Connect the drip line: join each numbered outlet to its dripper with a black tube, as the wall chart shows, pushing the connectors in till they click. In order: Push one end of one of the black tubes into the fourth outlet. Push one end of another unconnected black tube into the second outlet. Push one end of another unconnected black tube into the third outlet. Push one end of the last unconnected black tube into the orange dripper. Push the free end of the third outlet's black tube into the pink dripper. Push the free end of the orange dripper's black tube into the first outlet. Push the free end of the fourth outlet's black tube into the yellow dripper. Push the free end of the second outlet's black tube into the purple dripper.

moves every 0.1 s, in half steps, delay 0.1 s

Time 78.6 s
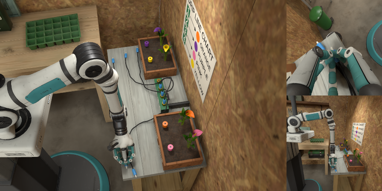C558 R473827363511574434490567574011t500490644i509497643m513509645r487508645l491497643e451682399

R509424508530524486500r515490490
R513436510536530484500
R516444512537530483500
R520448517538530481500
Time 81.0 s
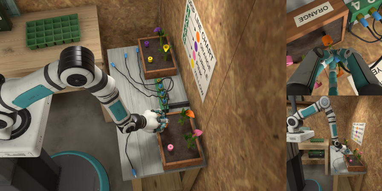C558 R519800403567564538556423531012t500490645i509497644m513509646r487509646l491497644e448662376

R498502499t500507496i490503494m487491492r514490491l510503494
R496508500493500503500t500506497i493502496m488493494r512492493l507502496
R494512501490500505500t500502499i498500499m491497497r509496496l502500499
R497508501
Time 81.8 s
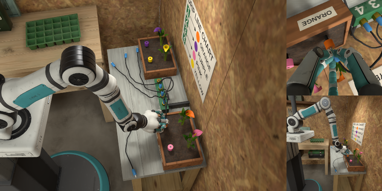C558 R519803404565568535558427535012t500489645i509497644m513509646r487509647l491497644e448663378

R495506497t500507496i492502495m488492493r513491492l508502495
Rt500506497i493502496m488493493r512492493l507502496
Rt500502499i497500499m491497496r509496496l502500499
hold
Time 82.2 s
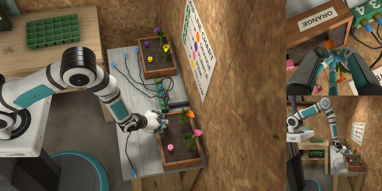C558 R519804404565568535558426535012t500490645i509498644m513509646r487509646l491497644e449664378

Rt500503498i496501498m491496496r510495495l503501498
Rt500504497i495501497m490495495r510494494l505501497
R498504499t500505497i494502496m489493494r511493493l506502496
R498508499t500506497i493502496m488492494r512492493l507502496
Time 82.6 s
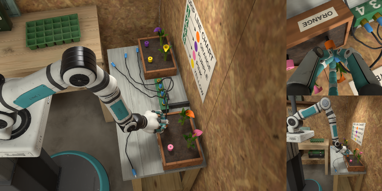C558 R519804404565568535558426535013t500489645i509498644m513510646r487509647l491497644e449664378

R498510499
R498512499t500503499i497500499m491496496r509495496l502500499
R498516499t500502499r509495496
R498514499l503500499
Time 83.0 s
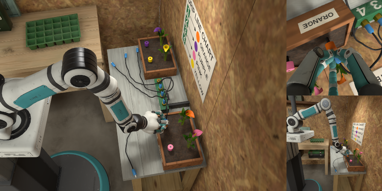C558 R519806404565568535558426535012t500490645i509498644m513510646r487510647l491498644e449665378

R498512499t500504498i495501497m490494495r510494495l504501498
R498514499t500503498i496500498m491495496
Rt500502499i497500498m491495496r509495495l503500498
Rm492495496r508494496l502500499
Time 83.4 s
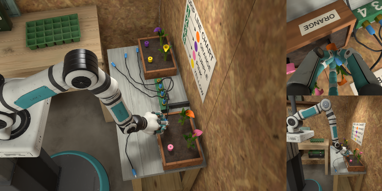C558 R519807403565567535558426534012t500491644i509499644m513510647r487510647l491498644e450667378

R497506501t500496501i502498500m495499497r505498497l498498500
R499502502t500489502i509495502m499505499r501505499l491496502
R500500500503500502500t500485503i514494503m502508500r498508500l487494503
R498492499506500501500t500484503m502509501r498509500l488495503
R497468498t500483505m502509501r498510501
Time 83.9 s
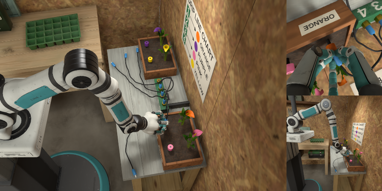C558 R519807404565567535558426534016t500488643i515496645m514512645r486512646l484495645e450667378

R494454499t500484505m500508501r500508501
R495464497t500496501m499504500r501505500
Rt500502500m499500500r501500500
Rt500505499
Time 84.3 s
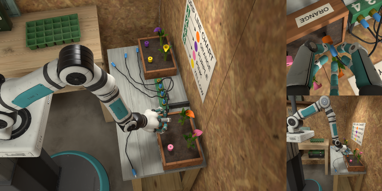C558 R518800403565567536559426533039t500471648i523493647m515522647r485522647l477492647e447661377

Ri498500500m500497500r500498500l502501500
Rt500505500i494502500m498495500r502496500l505502500
Rt500508500i491503500m496493500r504493500l509503500
Rt500510500i489503500m494491500r506491500l511503500
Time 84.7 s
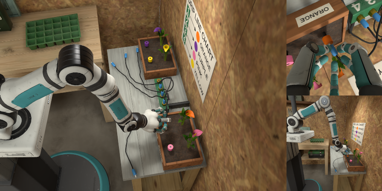C558 R519800403565567536559426533033t500476647i522493647m514520647r486520647l478493647e447661377

Rt500509500i494502500m493491500r507490500l506502500
Ri494502499m496495499r504495499l506502499
Rt500504499m496496499r503496499
Rt500506496i491503495m494493495r505494495l509503495
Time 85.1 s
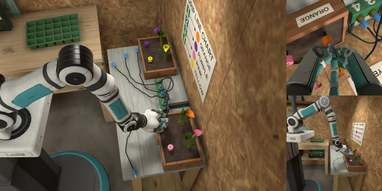C558 R518800403565567536559426533011t500487647i513496647m508511647r492511647l487496647e447661377

Rt500502500i498500500m498498500r501499500l502501500
R498504499t500504498i494502497m497495497r503496497l505502497
R498508499t500509496i488504493m493490493r507490494l512504493
R498510499t500501500i499500500m499499500r501499501l501500500
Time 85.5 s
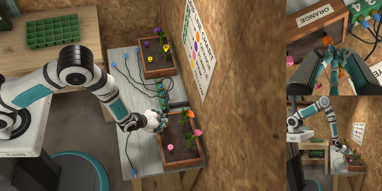C558 R519801403565567536559426533007t500489647i510497647m507510647r493510646l490497646e447661377

R497514498r501499501
R497520498
R497524498m500496499r501496499
R497528498m499494497r502494497
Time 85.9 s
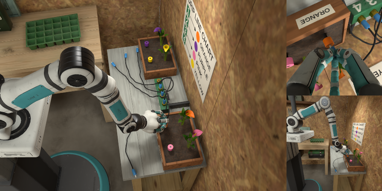C558 R519802403566566537557425532014t500488647i511497647m508514649r492514649l489497647e448663377

R497528498m497491496r503491496
Rm496489495r504489495
R496522500m494488494r505487494
Rm493486493r506485493
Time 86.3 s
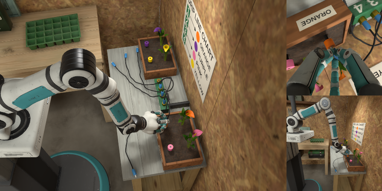C558 R519803403567565537556424532017t500488647i511497647m510516650r491516650l489497647e449665376

Rm492485492r506484492
R496520500t500499500i501499500m493486492l499499500
R496510500t500496499i505498499m495488491r504487491l496498499
R494502499t500492499i508497499m497492491r502490491l493497499
R492500497t500490500i510496500m499497492r500496492l490496500
R492500495t500489500i512496500m501504494r498503494l488496500
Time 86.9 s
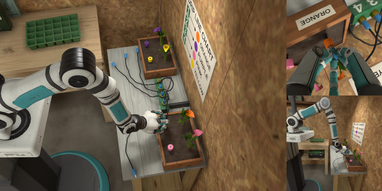C558 R519803403566566537557425532015t500485647i514496646m512510646r489511646l486496646e449664377

Rt500489500i512496500m504510497r495509496l488496500
R495496497500500500500t500489500i512496500m507514499r492513499l488496500
Rt500492500m507514504r493514504
Rm505510506r496511506
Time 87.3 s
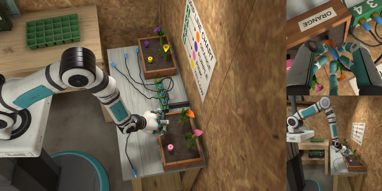C558 R518803403565567536558426532033t500471647i527491646m515517640r484516640l473491646e448663376

Rt500503500i499500500m504507505r498508505l501500500
R499500497t500505500i496501500m500501503r501501503l504501500
R499502497t500505500m497496501r503496501
R498500499t500505500i496502500m494493500r505493500l504502500
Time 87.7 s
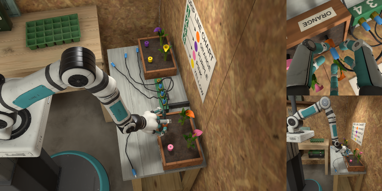C558 R518803403565567536558426533050t500470647i530490646m521528646r480528646l470490646e448663376

R498494499t500504500i496502500m497496500r503496500l504502500
R502484501i496502500m497496500r503496500l504502500
R508478503t500503499i496501499m498497499r502497499l503501499
R506482501t500508496i490503495m493491495r507491495l510503495
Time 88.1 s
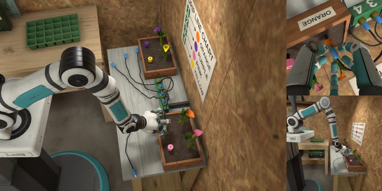C558 R518802403565567536558425532037t500475647i525492646m516522647r484522647l475492646e448662377

R500492500t500499500i499500500m499499500r501499500l501500500
Rt500498501
Rt500497502l496498503
Rt500503501i499500501m499499501r501499501l501500501
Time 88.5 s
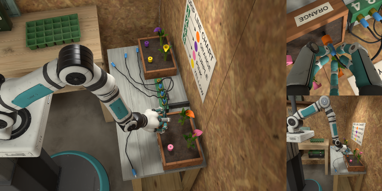C558 R519800404565567536558426533030t500477646i521493645m513518645r487518645l479493645e447661377

Rt500508501i494502501m497495501r504495501l505502501
Rt500510500i491503500m494492500r506492500l509503500
Rt500506500i489504500m493491500r507490500l511504500
Rt500506499i494502499m496495499r504495499l506502499
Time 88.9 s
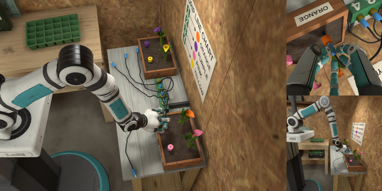C558 R519800404565567536558426533022t500483647i519494647m512516647r489516647l481494647e447661377

Rt500504500i495502500m496495500r503495500l506502500
Rt500506497i493502496m494493495r505493495l507502496
Rt500507496i492502495m493491494r506491494l508503495
Rt500502499i499500500m497497498r502497498l501500500
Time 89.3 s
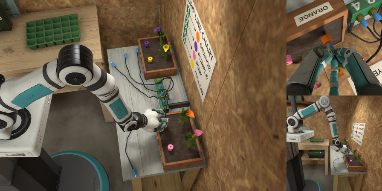C558 R519800404565567537558425532012t500487647i511497646m509512648r492511648l489496647e447661377

Rt500501500
R498504499t500505497i495502497m494493495r506493495l506502496
R498510499t500506497i493502496m493491495l507502496
R498514499r506492495l507502496
